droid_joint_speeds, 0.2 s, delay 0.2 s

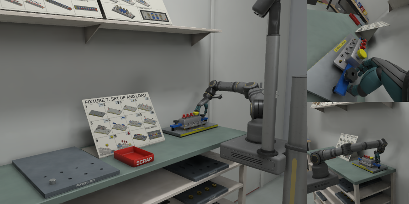R joints 56 73 75 54 -31 80 -87, 562 -140 81, 7 -2 -100, 22 98 0, 39, tips 14 14 104, 18 66 105, 3 65 106. Torso joints 536. Base. Camera -634 1307 463, 75 -64 -16, -65 -76 -1

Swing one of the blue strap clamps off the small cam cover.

[-0.06, -0.01, -0.09, 0.04, -0.01, -0.31, 0.29, 0.00, 0.001, -0.039, -0.004, 0.004, 0.019, 0.003, 0.000, 0.040, 0.001, 0.000, 0.000, 0.000, 0.00]
